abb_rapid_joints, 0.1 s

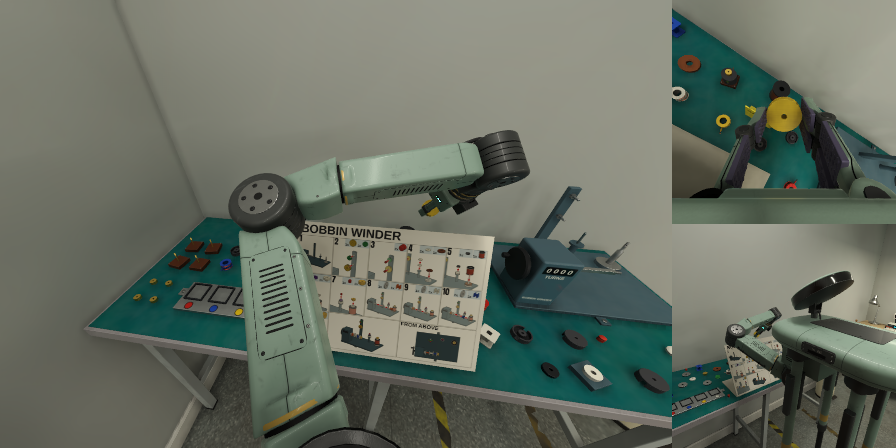R joints -34 111 73 109 107 94 -110, 777 -169 249, 67 7 -74, 44 -84 31, 42. Torso joints 610. Base. Camera 243 12 555, 80 11 -58, 14 -99 0
MoveAbsJ [-33.6,110.6,72.9,108.9,107.0,94.1,-109.8], vmax, fine, tool0;
g_MoveTo 41.9;
Set_torso [609.7];
Set_base [0.0,0.0,0.0];

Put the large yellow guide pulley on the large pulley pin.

MoveAbsJ [-25.3,112.1,77.2,106.8,113.1,93.7,-114.0], vmax, fine, tool0;
g_MoveTo 33.7;
Set_base [-0.1,0.0,0.0];
